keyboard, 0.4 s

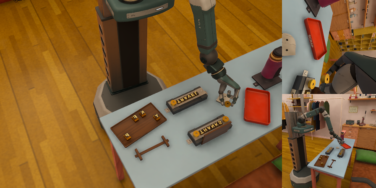R 379 1060 731, -7 82 -57, 99 0 -11, 12, tips 15 28 124, 15 66 125, 7 45 63. Camera 1894, -1 80 59, 100 1 0

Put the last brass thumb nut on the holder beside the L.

> a51 w76 q3 x12
